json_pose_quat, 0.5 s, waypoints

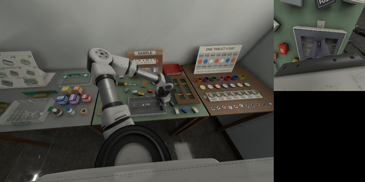R 583 -203 42, -1 1 -100, -95 -32 0, 14. Base. Head -4 53. Camera 244 -6 650, 61 -5 -79, -8 -100 0
{"arm": {"position": [0.583, -0.203, 0.042], "rotation": [0.001, -0.811, 0.585, 0.005], "gripper": 0.014}, "base": [0.000, 0.000, 0.000], "head": [-0.076, 0.917]}

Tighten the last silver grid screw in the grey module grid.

{"arm": {"position": [0.583, -0.202, 0.042], "rotation": [0.003, -0.999, 0.032, 0.000]}, "head": [-0.079, 0.917]}
